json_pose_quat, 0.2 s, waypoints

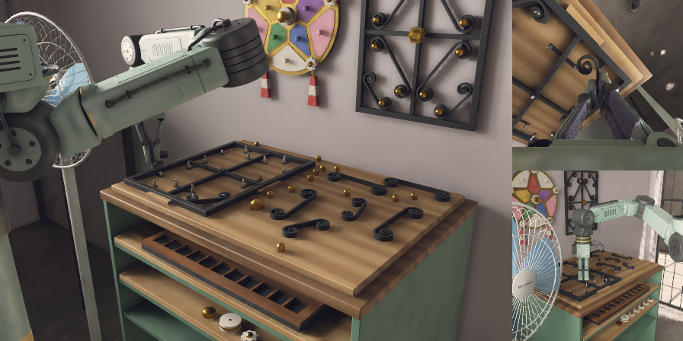R 585 172 96, 0 -1 -100, -68 73 -1, 3. Base. Camera -83 -759 477, 70 62 -36, 66 -75 -2
{"arm": {"position": [0.585, 0.172, 0.096], "rotation": [0.003, 0.366, -0.931, 0.005], "gripper": 0.003}, "base": [0.000, 0.000, 0.000]}

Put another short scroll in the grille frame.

{"arm": {"position": [0.588, 0.195, 0.080], "rotation": [0.000, 0.337, -0.942, 0.002], "gripper": 0.000}}
